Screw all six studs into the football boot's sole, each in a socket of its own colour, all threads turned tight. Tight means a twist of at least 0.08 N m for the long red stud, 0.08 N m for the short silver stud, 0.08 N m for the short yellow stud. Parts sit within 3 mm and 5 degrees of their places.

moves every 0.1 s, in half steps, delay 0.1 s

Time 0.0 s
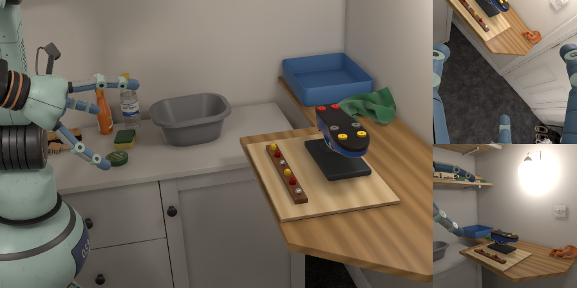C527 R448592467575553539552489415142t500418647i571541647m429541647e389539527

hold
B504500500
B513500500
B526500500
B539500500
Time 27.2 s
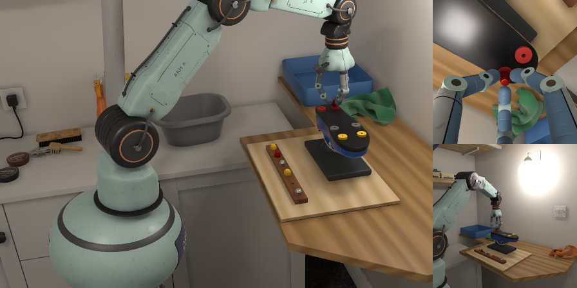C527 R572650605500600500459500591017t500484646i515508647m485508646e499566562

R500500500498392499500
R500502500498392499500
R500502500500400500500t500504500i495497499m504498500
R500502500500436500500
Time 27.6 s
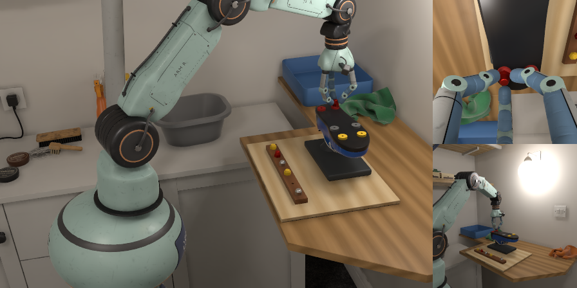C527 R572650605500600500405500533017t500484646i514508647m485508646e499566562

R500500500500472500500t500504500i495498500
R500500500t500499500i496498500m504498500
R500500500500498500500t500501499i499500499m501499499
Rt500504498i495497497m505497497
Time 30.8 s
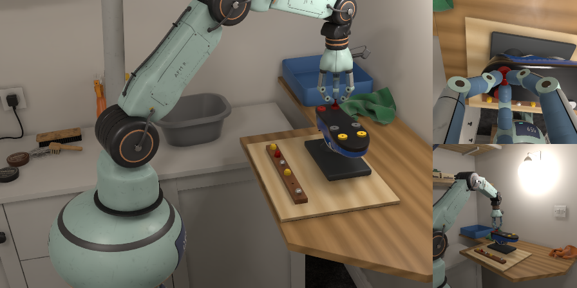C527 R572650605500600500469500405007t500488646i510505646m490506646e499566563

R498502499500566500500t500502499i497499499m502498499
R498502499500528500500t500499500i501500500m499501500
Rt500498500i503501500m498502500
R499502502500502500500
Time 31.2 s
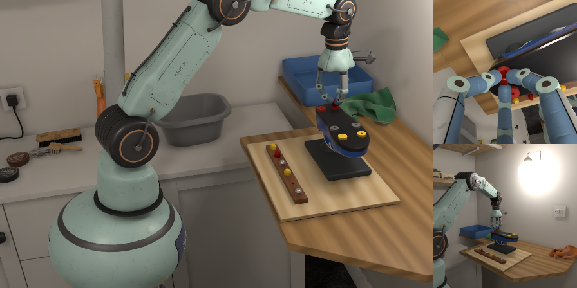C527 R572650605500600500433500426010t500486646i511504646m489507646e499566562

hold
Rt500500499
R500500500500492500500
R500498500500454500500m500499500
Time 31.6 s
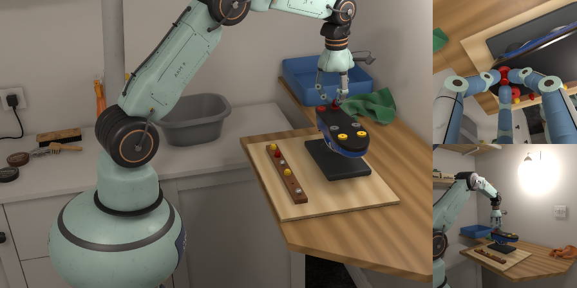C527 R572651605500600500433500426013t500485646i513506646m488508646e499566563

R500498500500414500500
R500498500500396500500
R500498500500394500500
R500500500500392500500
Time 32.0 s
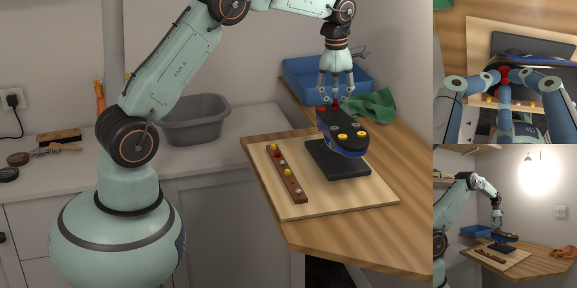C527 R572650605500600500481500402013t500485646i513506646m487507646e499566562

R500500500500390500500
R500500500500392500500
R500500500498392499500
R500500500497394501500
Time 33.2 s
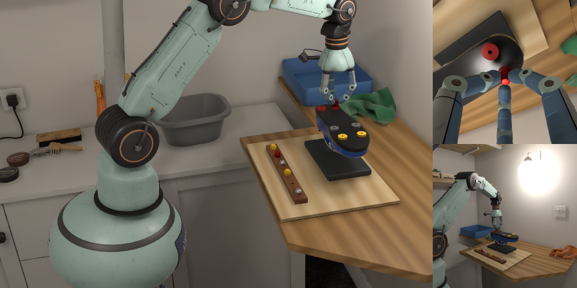C527 R572650605500600500571500570013t500485646i513506646m487507646e499566563

R500500500500392500500
R500500500500392500500
R500500500498392499500
R500500500498392499500
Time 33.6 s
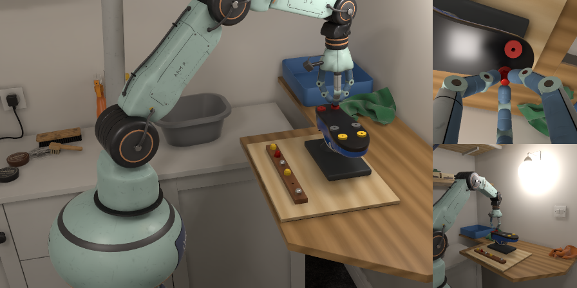C527 R572650605500600500509500600013t500485646i512506646m487507646e499566562

R500500500500392500500
R500500500499392502500
R500500500498394499500
R500502500500392500500
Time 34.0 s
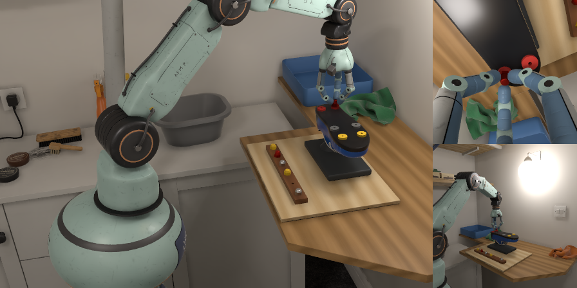C527 R572650605500600500426500567013t500485646i512506646m487507646e499566562

R498502499500400500500t500503501i496499500m503499501
R500502500500434500500
R500502500500472500500t500503501i496498500m500501500
R500502500t500501499i498499499m503499498
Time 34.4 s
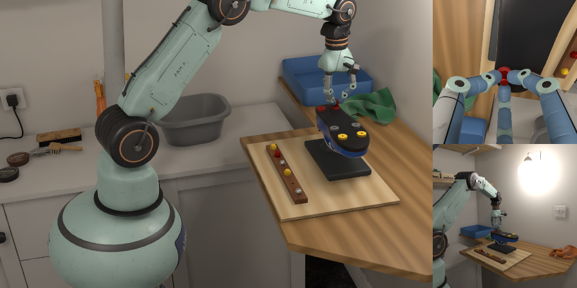C527 R572650605500600500401500516010t500487647i511506647m488506647e499566562

Rt500504497i494497496m507497496
Rt500507496i491494494m512494494
Rt500506498i493496496m509495496
R500500500500508500500t500505498m508496496
R500500500500544500500
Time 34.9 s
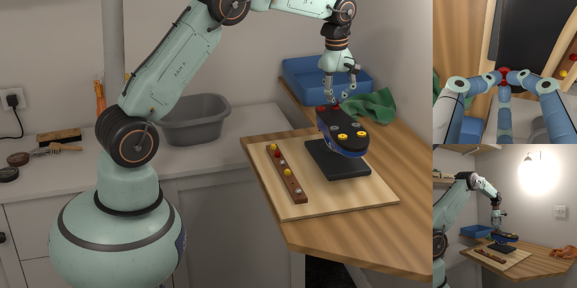C527 R572651605500600500401500512008t500487646i509505646m489506646e499566562

R500500500500584500500
R500500500500604500500m508495496
R500500500500606500500t500506497i491496495m509494495
R500500500500608500500t500507496i490495494m510493494
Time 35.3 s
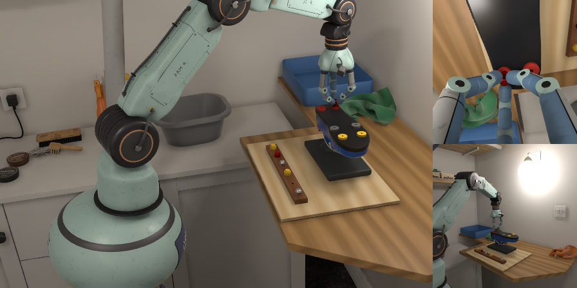C527 R572651605500600500415500552008t500488646i510505646m489507646e499566562

R500500500500610500500
R501500498500610500500i489495494
R501500498500608500500
R501500498500608500500m510492494
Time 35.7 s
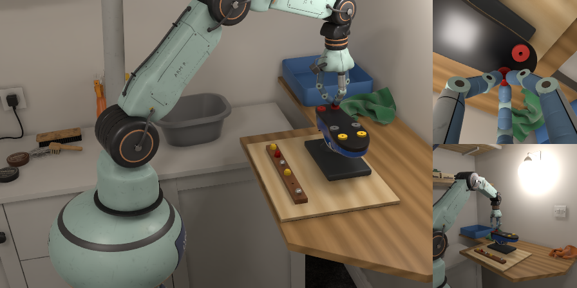C527 R572651605500600500489500599007t500488646i510505646m489507646e499566563

R501500498501610498500
R501500498501610498500
R501500498500606500500
R499500497502606501500
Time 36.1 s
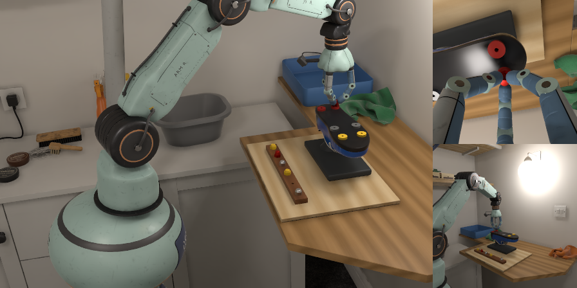C527 R572651606500600500558500582007t500488645i510505646m489507646e499566563

R499500497502608501500
R499500497500606500500
R499500497500608500500
R499500497500606500500
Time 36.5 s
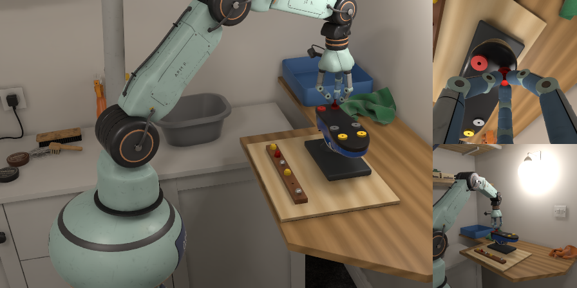C527 R572651606500600500600500504007t500488645i510505646m490506646e499566563

R499500497500608500500
R498502499500608500500
R496502498501608498500i488496494m508492495
R496500498501608498500
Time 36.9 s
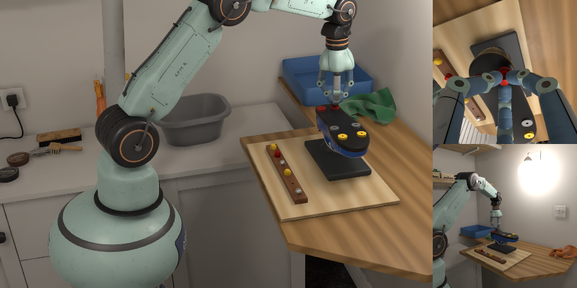C527 R572651605500600500572500431007t500488646i510505646m490506646e499566563

R498500499500606500500
R498502499502606501500
R498502499502608501500
R498500499500610500500
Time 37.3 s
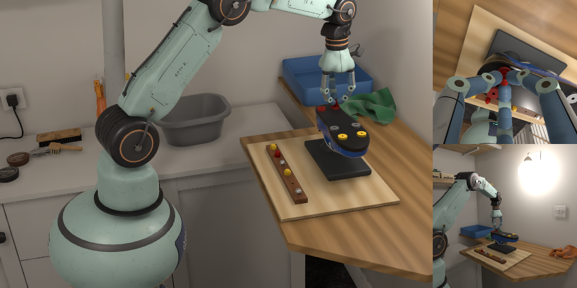C527 R572651605500600500500500400007t500488646i510505646m490506646e499566562

R497502501500600500500t500506498i491497496m507494496
R497502501500566500500t500502499i497499499m502498499
R499500502500530500500t500499500i501501500m499501500
R499502502t500498500i502502500m498502500
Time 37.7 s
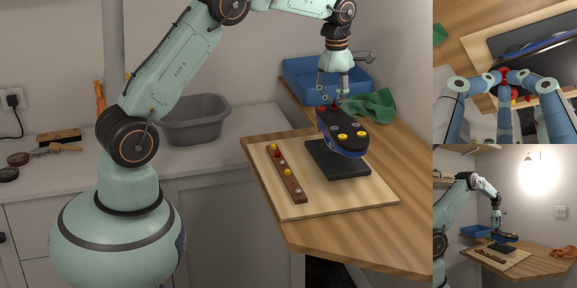C527 R572651605500600500436500423008t500487646i510505646m489505646e499566562

R500502500500502500500
hold
R500500500m499500500
R500500500500492500500
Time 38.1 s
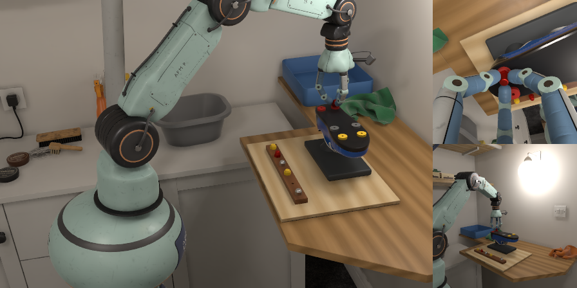C527 R572651605500600500433500426013t500485646i512506646m487507646e499566563

R500498500500454500500
R500498500500414500500
R500498500500396500500
R500498500500394500500t500501500i502501500
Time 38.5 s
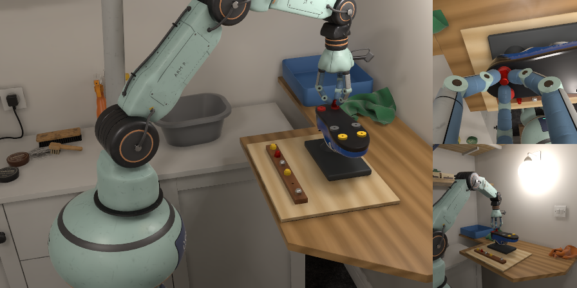C527 R572651605500600500462500408013t500485646i512506646m487507646e499566562

R500500500500394500500
R500500500497392501500
R500500500497394501500t500499500m499501500
R500500500500392500500
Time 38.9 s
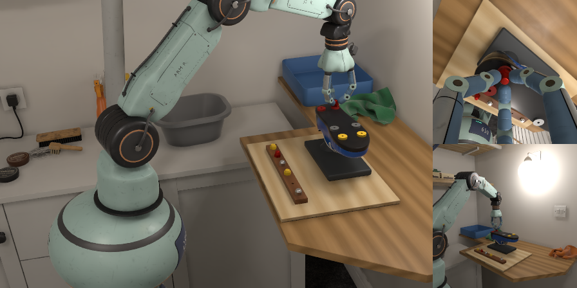C527 R572651605500600500531500405014t500485646i513507646m487507646e499566563

R500500500500392500500
R500500500500394500500t500499500i500501500
R500500500499394502500
R500500500499392502500
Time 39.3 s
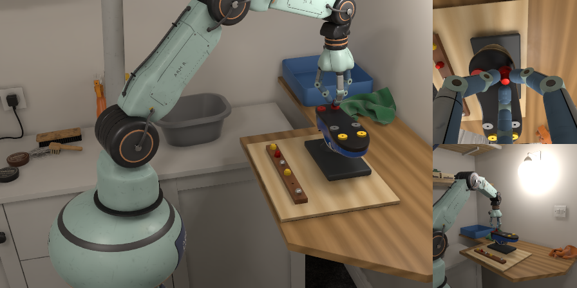C527 R572650605500600500590500457015t500484646i514507646m486508646e499566562

R500500500500392500500
R500500500500394500500
R500500500500392500500
R500500500497392501500
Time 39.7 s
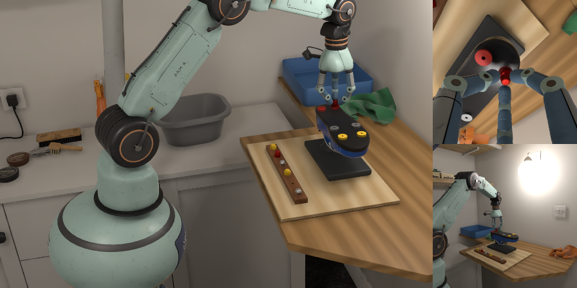C527 R572650605500600500593500536016t500484646i514508646m486508646e499566562

R500500500498392499500
R500500500500394500500
R500500500499392502500
R500500500499392502500
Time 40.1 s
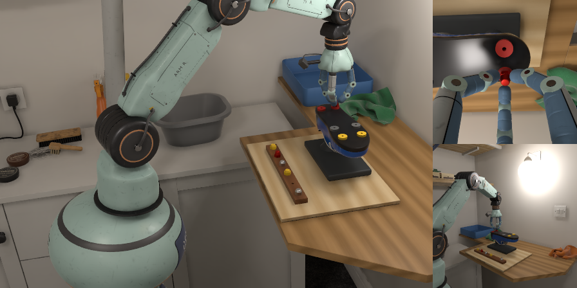C527 R572650605500600500529500596016t500484646i514508646m486508646e499566562

R500500500500394500500
R500500500500392500500
R500500500498394499500
R500500500498392499500
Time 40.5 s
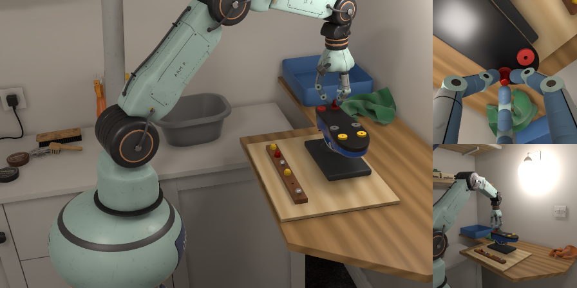C527 R572650605500600500459500591016t500484646i514508646m486508646e499566562

R500502500500392500500
R500504500500400500500t500504500i496497500m504498500
R500502500500434500500
R500500500500472500500t500504500m504498500
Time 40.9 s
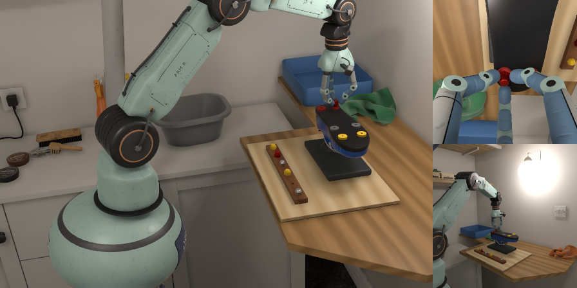C527 R572651605500600500403500524015t500485646i513508647m486508646e499566562

R500500500t500499500i496497500m500501500
Rt500504498i495497497m505497497
Rt500511495i487492492m514492492
Rt500514493i484491489m517490489
